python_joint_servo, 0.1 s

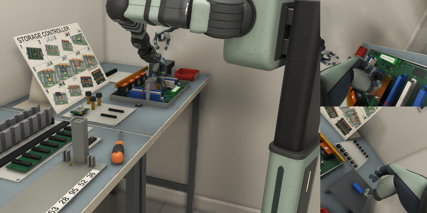R joints 118 15 4 68 -10 -17 -29, 673 -248 137, 1 -1 -100, 94 35 1, 28, tips 13 19 104, 20 60 106, 5 59 105, -8 34 55. L joints 95 25 67 93 32 -14 -102, 478 0 67, -1 -1 -100, -8 100 -1, 14, tips 12 -24 104, 18 -53 106, 3 -48 105, -11 -45 102. Torso joints 795. Base. Camera -434 1052 481, 61 -71 -36, -75 -66 2
right.servo_j([2.061, 0.260, 0.071, 1.192, -0.169, -0.296, -0.514])
right.gripper.move(0.028)
right.move_thumb(0.013, 0.019, 0.104)
right.move_index(0.020, 0.060, 0.106)
right.move_middle(0.005, 0.059, 0.105)
right.move_ring(-0.008, 0.034, 0.055)
left.servo_j([1.652, 0.438, 1.165, 1.615, 0.562, -0.238, -1.786])
left.gripper.move(0.014)
left.move_thumb(0.012, -0.024, 0.104)
left.move_index(0.018, -0.053, 0.106)
left.move_middle(0.003, -0.048, 0.105)
left.move_ring(-0.011, -0.045, 0.102)
torso.move(0.795)
base.move(0.000, 0.000, 0.000)

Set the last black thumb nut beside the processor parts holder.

right.servo_j([2.063, 0.260, 0.070, 1.195, -0.169, -0.295, -0.514])
right.gripper.move(0.029)
right.move_middle(0.005, 0.060, 0.105)
right.move_ring(-0.008, 0.034, 0.056)
left.servo_j([1.658, 0.440, 1.167, 1.618, 0.565, -0.240, -1.783])
left.gripper.move(0.000)
left.move_thumb(0.014, -0.036, 0.100)
left.move_index(0.018, -0.042, 0.103)
left.move_middle(0.004, -0.044, 0.103)
